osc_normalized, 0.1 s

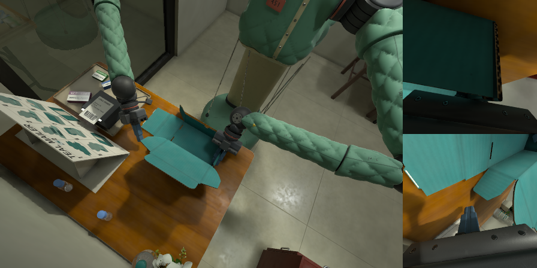R 742 -253 792, 44 59 -68, -15 79 59, 0. L 649 59 782, 67 0 -74, -1 100 -1, 9. Base. Camera 966 65 1565, -44 -14 -89, -51 85 12

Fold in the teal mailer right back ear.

[0.054, 0.080, -0.020, 0.037, 0.061, 0.042, 1.00, 0.000, 0.000, 0.000, 0.000, 0.000, 0.000, 0.87, 0.000, 0.000, 0.000]
